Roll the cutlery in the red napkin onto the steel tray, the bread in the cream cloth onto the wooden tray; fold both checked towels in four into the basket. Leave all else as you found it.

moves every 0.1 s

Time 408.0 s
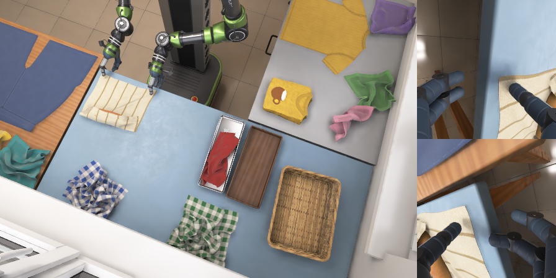C577 R379817414468582452548557566050t500458645i512541647m488509632e405745530 L437820391479582446471443424059t500539645i512463647m488463646e535759436

R496510498t500510499i500493499m500519514 L500499501t500497500i500503500
R495509498t500511498i500492499m500517514 L499499502t500496500i500503500m500503500
R495508499t500515497i500488498m500515513 L499499502t500491498i500507499m500507499
R495508499t500511498i500490499m500514513 L499498502t500495500i500505500m500505500
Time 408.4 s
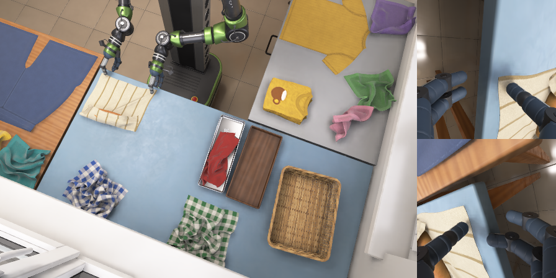C577 R379817415468582452548557566033t500469644i512532646m488507633e404744530 L437819392479582446471443423050t500534645i512467646m488467646e535758435

R495507500t500511498i500490499m500514512 L500499502t500499500i500501500m500501500
R495507500t500498503i500499502m500522514 L500499502t500496500i500503500m500503500
R496506500t500495503m500524514 L500499502t500498500i500503500m500502500
R496506501t500496502i500500501m500522513 L500499502i500502500m500502500
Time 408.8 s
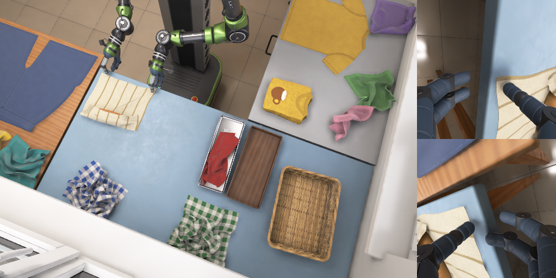C577 R379817416468582452548558566023t500476644i512526646m488505634e404744531 L437819393479582446471443423043t500531645i512470646m488471646e536758435

R496506501 L500499502t500493498i500506499m500506499
R496506502t500504500i500496500m500521512 L500499502t500496501i500504501m500504501
R497506502t500504499i500497499m500516510 L500498502
R497505503t500508498i500494499m500511509 Lt500498501i500503501m500503501
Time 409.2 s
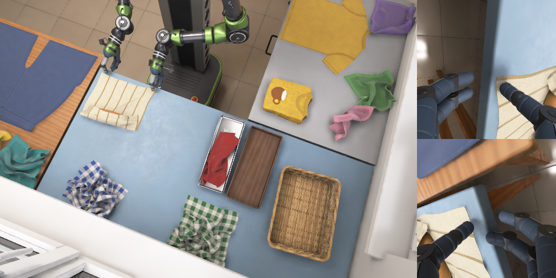C577 R379817416467582452548558566023t500475645i512525647m488506637e403743531 L437818394479582446471443423034t500526645i512475646m488475646e536758434

R497505503t500513496i500490497m500506507 L500499502t500495500i500504500m500505500
R497504504 L500499502t500496499i500504499m500504499
R498503503t500510497i500491498m500505506 L500499503t500491497i500507498m500507498
R498502503t500505499m500506506 L500499503t500495500i500505500m500505500
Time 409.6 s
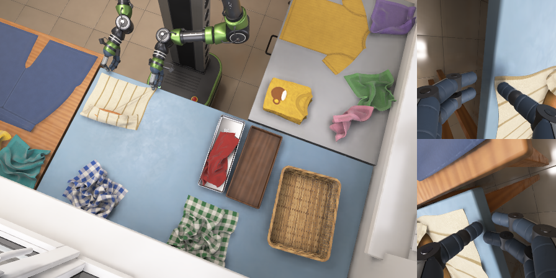C577 R379817417467582453548558566004t500488641i512515644m488502638e403743532 L438818394480582447471443423025t500522645i512480646m488480646e537758434

R498501502t500505499i500494499m500504505 L500498502
Rt500503500i500497500m500505505 Lt500498501i500503501m500503501
R499500500t500505499i500496499m500503504 L500498500t500496500i500503500m500503500
R499500500t500503500i500498500 L500498499t500497499m500502499
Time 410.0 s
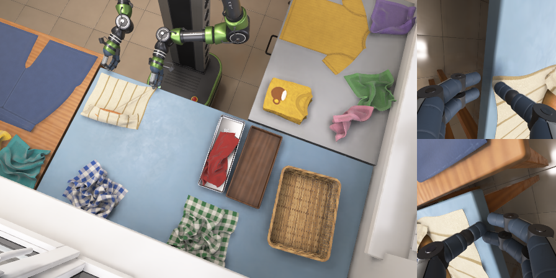C577 R378817418467582453548558566000t500492641i512510643m488501640e403742532 L438817395480582447471443423017t500518645i512484647m488484646e537758433

R498499500t500505499i500496500m500501503 L500498499t500493497i500506498m500505498
Rt500499501i500501501m500505504 L500498499t500496500i500505500m500504500
R498499499t500494503i500505503m500508505 L500498500m500503501
R499499499t500495503i500505503m500507505 L500498500i500503501m500502501
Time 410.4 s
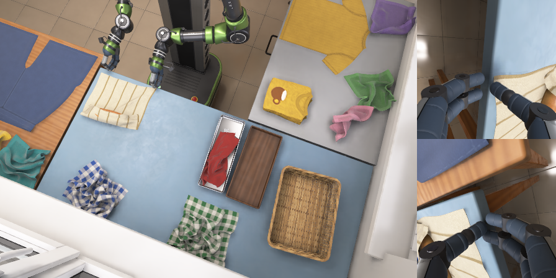C577 R378816418467582453548558566000t500491642i512509644m488502641e403742533 L438816395480582447471443423007t500513644i512489646m488488646e537758434

R499499499t500499501i500502501m500505504 L500498500t500497501i500504500m500504500
R499499500t500507497i500495498m500500501 L499498499i500505500m500505500
Rt500513494i500490496m500496499 Lt500496500i500505500
Rm500495499 Lt500495500i500504500m500504500
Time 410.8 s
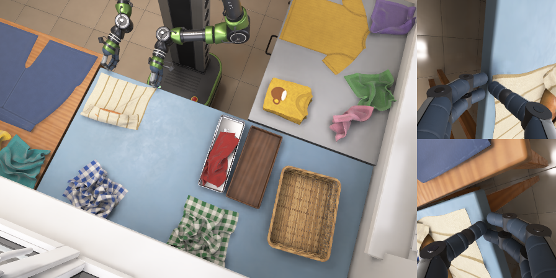C577 R378816418467582453548557566000t500493642i512508644m488502643e404742533 L438816395480582447471443423000t500510645i512493647m488492646e537758434

R499500499i500494498 L500499500t500495500m500504500
Rt500501501i500500501m500499501 Lt500498499m500501499
Rt500494505i500504504m500504504 Lt500494497i500506498m500505498
Rt500497504i500502503m500502503 Lt500489494i500511495m500509496
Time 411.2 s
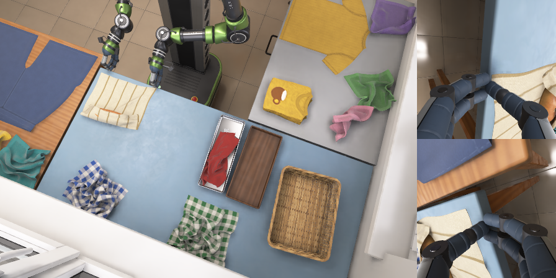C577 R378815418466582453548557566000t500494643i512506644m488502644e404742533 L438815395480582447471443423000t500506645i512496646m488495646e537758434

Rt500500502i500500502m500502503 Lt500486493i500513494m500512495
Rt500503500i500497500
Rt500505498i500496499m500499500
Rt500506497i500496498m500498499 Lt500494497i500505497m500505498
Rt500502499i500499500m500501501 Lt500497499i500503499m500502499
R500501500t500500499i500501500m500503501 L500500500t500500499i500499500m500499500
Rt500497501i500504501m500507502 L500500501t500504501i500495501m500495501
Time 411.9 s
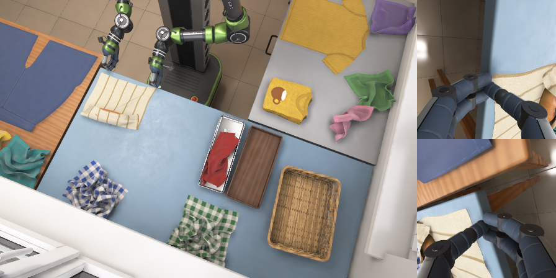C577 R378815418467582453548557566000t500494645i512504646m488501645e404742533 L438815395480582447471443423000t500505644i512498646m488497645e537758434

R500501501t500492501i500509501m500512502 L499500502t500510501i500489501m500490501
Rt500495501i500506501m500511503 L499499502t500507502i500492501m500493501
R500501502t500492500i500509500m500518503 L499499503t500509501i500490500m500490501
R501501502t500497500i500504500 Lt500504500i500495500m500495500
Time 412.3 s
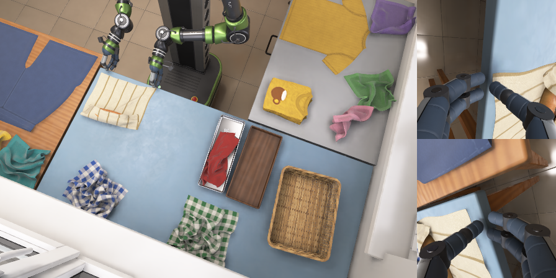C577 R378815418467582453548557566005t500487646i512511647m488507645e404742533 L437815395480582447471443423006t500512645i512489647m488490646e537758433

R501500502t500493500i500507500 L500499503t500506500i500493500m500493500
R501500502t500496500i500504500m500502500 L500499503t500503500i500496500m500496500
Rt500493500i500507500m500504500 Lt500506500i500494500m500494500
R500500502t500496500i500504500m500502500 L499500502t500504500i500496500
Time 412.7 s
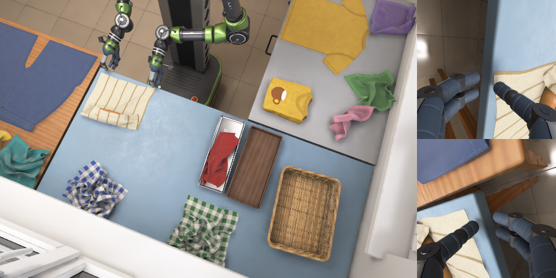C577 R378816419467582453548557566020t500481645i512517647m488519647e403742533 L437815396480582447471443423018t500518645i512483647m488483647e537758433

R500500500t500493500i500507500m500506500 Lt500505500i500496500m500496500
R500501498t500497500i500504500m500503500 L499501499t500504500i500496500m500496500
R499502496t500494500i500507500m500506500 L499501497
R499503495t500497500i500504500m500503500 L499501496t500503500i500496500m500496500
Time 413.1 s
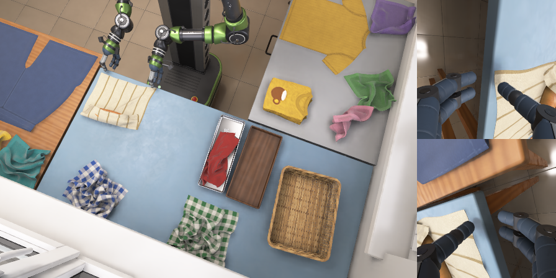C577 R378816419466582453548557566031t500475646i512523647m488524647e404742533 L437815396480582447471443423028t500523645i512478647m488478647e537758433

R499503494t500493500i500506500m500506500 L499501496
R499503494t500497500i500503500m500503500 L499501497t500503500i500496500m500496500
R499502494t500493500i500506500m500507500 L499502497
R499502495t500497500i500503500m500504500 L499502497t500504500i500497500m500497500
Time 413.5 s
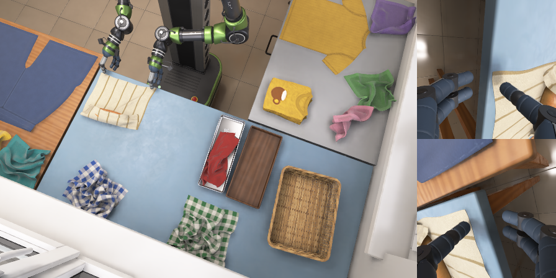C577 R377817417466582453548557566042t500470646i512529647m488529647e405743531 L437816395480582447471443423035t500526645i512474647m488474647e536758433

R499503495t500493500i500507500m500507500 L499502496
R499503495t500497500i500504500m500503500 L499501496t500503500i500497500m500497500
R499503495t500493500i500507500m500507500 L499501496t500502500
R500502495t500497500i500504500m500503500 L499501497t500503500i500497500m500497500
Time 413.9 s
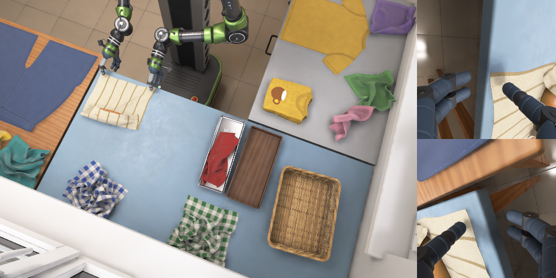C577 R377818415466582453548557566055t500463646i512535647m488535647e406744530 L436816394480582447471443423042t500530645i512471647m488471647e536758434

R500502495t500493500i500507500m500507500 L499502497
R500503494t500497500i500504500m500504500 L499502496t500503500i500497500m500497500
R499503494t500493500i500507500m500507500 L499502496i500497500m500497500
R499503495t500497500i500504500m500504500 L499501496t500503500i500496500m500496500
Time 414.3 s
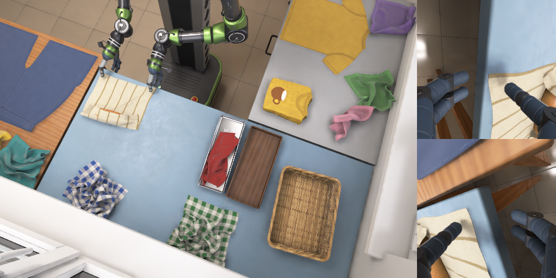C577 R377819413466582453548557566066t500458646i512541647m488541647e406745528 L436817393480582447471443423048t500533645i512468647m488468647e535758435

R499503495t500493500i500507500m500507500 L499501497
R499503495 L498502497t500502500
R499504496 L499503498
R500505498 L499505498
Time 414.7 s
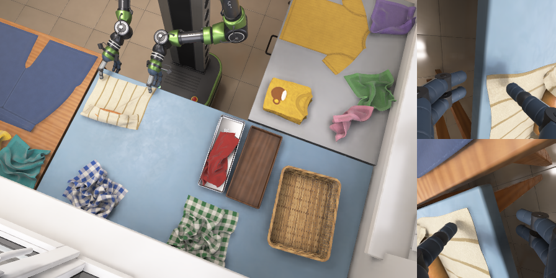C577 R376820412466582453548557566079t500452646i512547647m488547647e407746527 L435817392480582447471443423052t500535645i512466647m488466647e535758435

R500507499 L500506499
R500507500 L500507500
hold
R500503500
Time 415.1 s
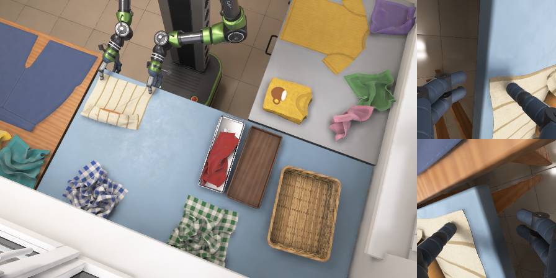C577 R376822412466582453548557566080t500451646i512548647m488548647e407747526 L435819392480582447471443423053t500535645i512466647m488466647e534759435

L500501500
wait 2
Rt500501500
L500501500
R500501500
Rt500502500
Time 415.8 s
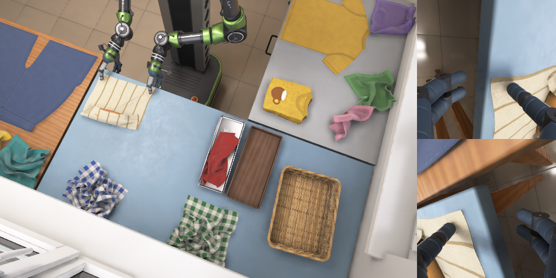C577 R376822412466582453548558566081t500450645i512548647m488548647e407747526 L435820392479582446471443423053t500536645i512466647m488466647e534759435

L500501500
R500502500
L500502500
R500501500
hold
R500501500t500503501 L500501499500500500500
hold
R500502500
Rt500503500 Lt500498501
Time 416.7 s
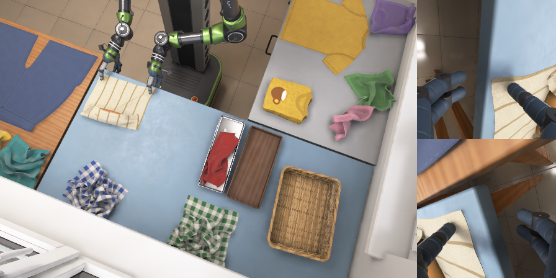C577 R376822412466581453548558566081t500450646i512548647m488548647e407747526 L435820392479582446471442424054t500536645i512466647m488466647e534759435

Rt500504500
hold
Lt500498500
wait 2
R501502502t500504500 L501502501
R502502504 L502502502
R503502507t500505500 L502502504
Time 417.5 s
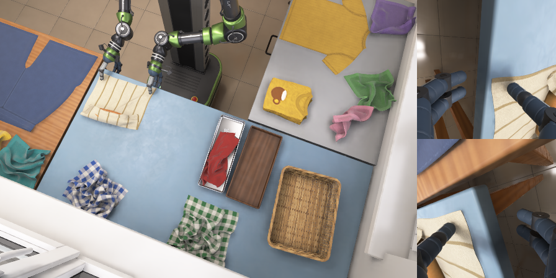C577 R376822412466581453548558566081t500450645i512548647m488548647e406747526 L435820392479582446471442424054t500536646i512466647m488466647e534759435

R503501508 L502501505t500497499
R503501509 L502501505
R503502510 L502501505t500496499
R504502510 L503501505
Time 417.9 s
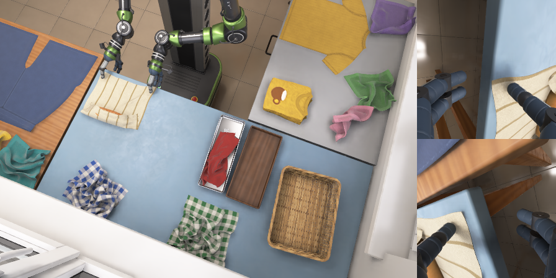C577 R377822414466581453548558566080t500450645i512548647m488548647e404746528 L436820393479582446471442424054t500536645i512466647m488466647e534759434

R504502510 L503502506
R504501509t500506501 L503501506
R503501509 L502501506
R503502510 L502501506t500496500
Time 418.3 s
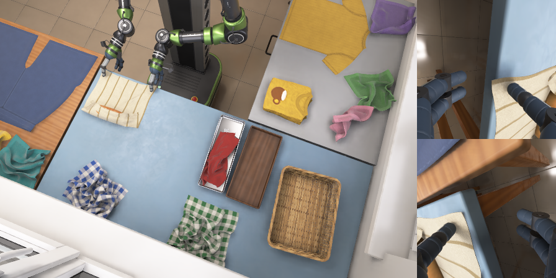C577 R379822417466581453548558566080t500450645i512548647m488548647e401744530 L436820395479582446471442424054t500536645i512466647m488466647e535758433

R503502510 L502502505
R504502510 L502502505
R503502510t500506500 L502501505
R503502510 L503501506t500495500
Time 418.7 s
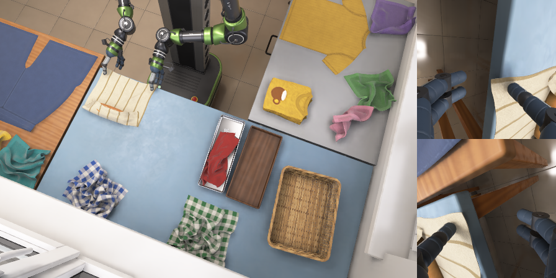C577 R380822419466581453548558566080t500451646i512548647m488548647e397743531 L437820396479581446471442424054t500537645i512466647m488466647e535758433

R503502510 L503501506
R503502509
L502502503
hold
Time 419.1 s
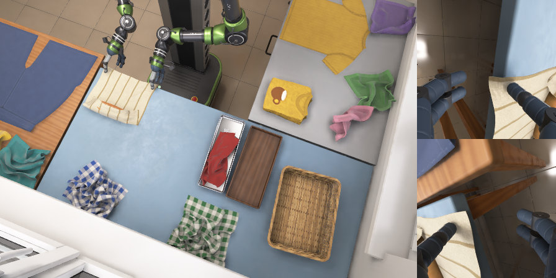C577 R380822422466581453548558566080t500451646i512548647m488548647e392742532 L438820398479581446471442424053t500536646i512466647m488466647e536758432

Lt500495500
hold
Rt500505500
Lt500494499
R500501501t500503500i500499500 Lt500496499i500502500m500502500
R499500500t500507500i500495500m500496500 L500501499t500492498i500506499m500506499
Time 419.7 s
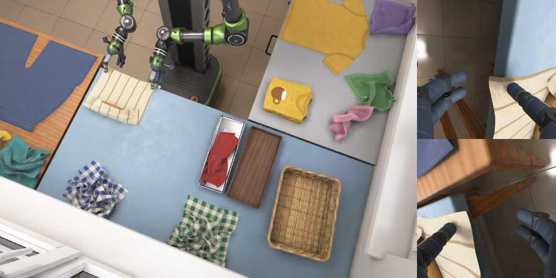C577 R381822422466581453548558566080t500451645i512548647m488548647e392742532 L438820398479581446471442424053t500536646i512466647m488466647e536758432

R499500499 Lt500488497i500509498m500509498
R499499498t500508500i500495500m500495500 L500500499t500482496i500512497m500512497
R499499498t500507500i500496500 L500500499t500486498i500509499m500508499
R498498498t500507500i500496500m500496500 L500500498m500505500
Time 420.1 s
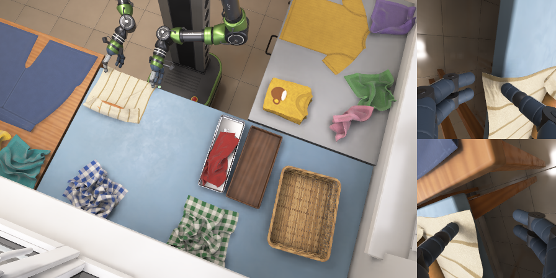C577 R380821422466582453548558566071t500455645i512542647m488543647e394742532 L437819398479581446471442424032t500527643i512478645m488477644e536758432

R498498498t500507500i500496500m500496500 Lt500502502i500494502m500495502
R498498498t500508499i500496499m500495499 L501501498t500504503i500493502
R499498498t500509499i500495499m500495499 Lt500504502i500495501m500495501
R498498498t500510499i500494499m500494499 L500501498t500501502m500498501
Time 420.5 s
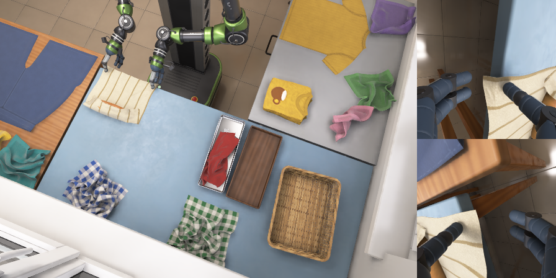C577 R380820421466582453548558566059t500461645i512537646m488538646e396742533 L437819398479582446471442424041t500531646i512472646m488473646e536758432

R498497498t500505501i500495501m500495500 L500500498t500497500i500502500m500501500
R498498498t500505501i500496501m500495501 L500499498t500492498i500506499m500505499
R499498498t500504501i500496501m500496501 L500499498t500497499i500501500m500501500
R499498498t500505500i500496500m500495500 Lt500492498i500504499m500504499
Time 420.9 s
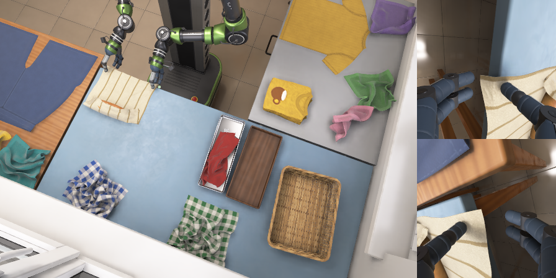C577 R379819420466582453548558566050t500465646i512532647m488532647e399742533 L437818397479582446471442424035t500527645i512476646m488475646e536758432

R499498497t500505500i500495500m500495500 L500499499t500497501i500501501m500502501
R498497497t500505500i500495500m500495500 L500499498t500497499i500502500m500502500
R498497497t500505500i500495500m500495500 L500499498t500493498i500505499m500505499
R498497497t500505500i500496500m500496500 L500499498t500498500i500501500m500501500
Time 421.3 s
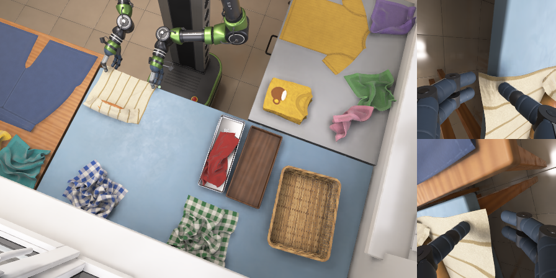C577 R378819420466582453548557566039t500470646i512527647m488527647e401742533 L437818397479582446471442424028t500523644i512479646m488478646e536758433

R499497497t500505500i500495500m500494500 Lt500494499i500504499m500504499
R498497498t500505500i500496500 L500499499t500502501i500499501m500499501
R498497498t500505500i500495500m500495500 L500498499t500497500i500503500m500503500
R498497498t500505500i500495500m500496500 L500498498t500499501i500501501m500501501
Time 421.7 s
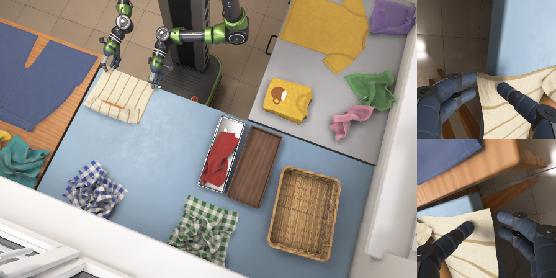C577 R378818419466582453548557566030t500475646i512522647m488522647e403742533 L437818396479582446471443424026t500523645i512479646m488479646e536758433

R499497498t500505500i500495500m500495500 Lt500497501i500504501m500504501
R499497499t500506500i500496500 L500498499t500500501i500500501m500500501
R499497499t500505499i500497499m500496499 L499498499t500495499i500504499m500504499
Rt500503500i500497500m500496500 L499498499t500488496i500509497m500509497
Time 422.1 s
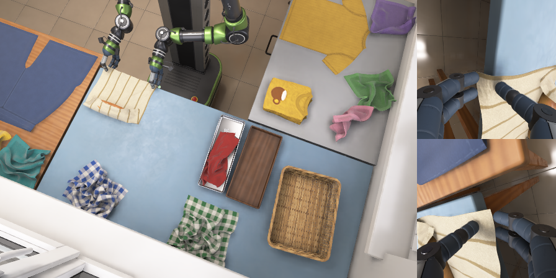C577 R377817419466582453548557566018t500482645i512517646m488517646e405742533 L437817396479582446471443424019t500519645i512483646m488482646e536758433

R500498499i500499500m500499500 L499498499t500483493i500513495m500513495
R500498499t500507498i500495499m500495499 L500498499t500486494i500511496m500511496
R499497499t500513495i500490497m500490497 L500498499t500491496i500508497m500508497
R499497500t500516493i500487495m500488495 L500498499i500505499m500505499
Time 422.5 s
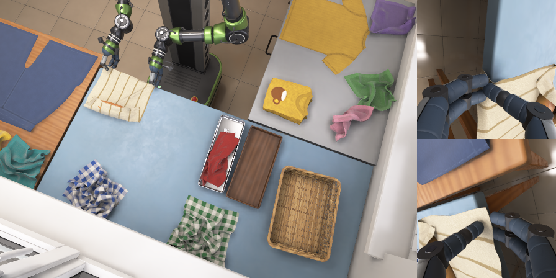C577 R377816418467582453548557566008t500488644i512513646m488512646e405742533 L437816395479582446471443424000t500505640i512494642m488494642e536758433

R499497500t500509496i500492497m500492497 L500498499t500497500
R499497500t500497504i500500502m500500502 L500497499t500497500i500503500m500503500
Rt500491505 Lt500496499i500504499m500503499
Lt500508505i500496504m500495504
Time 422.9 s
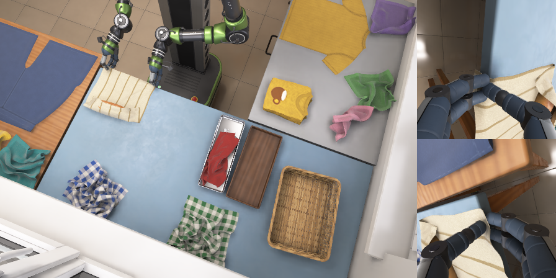C577 R377815418466582453548557566002t500489645i512509646m488508646e407742533 L437816395479582446471443423000t500504640i512495643m488495643e536758433

Ri500498501m500497501 Lt500505505i500498503m500498503
Ri500496500 Li500499503m500499503
Ri500496500m500496500 Lt500499502i500503501m500502501
Rt500499500i500496500m500495500 Lt500497501i500504501m500504501
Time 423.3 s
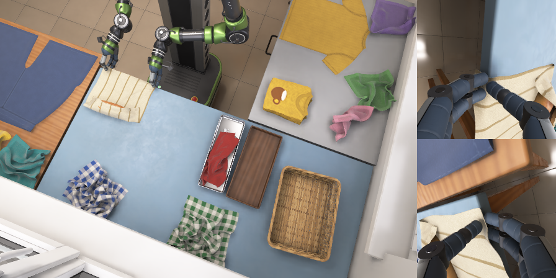C577 R377815418466582453548557566003t500486646i512505646m488506647e407742533 L437815395479582446471443424000t500508645i512494647m488493646e536758433

Ri500496501m500499500 Lt500496500i500505500m500504500
Ri500496501 Lt500495500i500505500m500505500
Rt500503499i500499499m500497499 Li500502499
R500499499t500507498i500497498m500494498 L500500500t500492496i500507497m500506497
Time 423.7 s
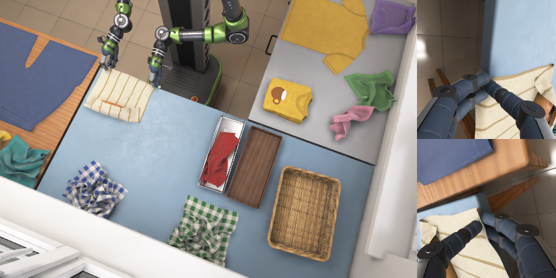C577 R377815418467582453548557566000t500486645i512502646m488505647e407742533 L437815395479582446471442424000t500506647i512496647m488496647e536758433

L500500499t500485492i500512494m500511494
R500498499499500501500 L499499499499500500500t500482490i500515493m500514493
Rt500503499i500498499m500494497 Lm500512494
Rm500493497
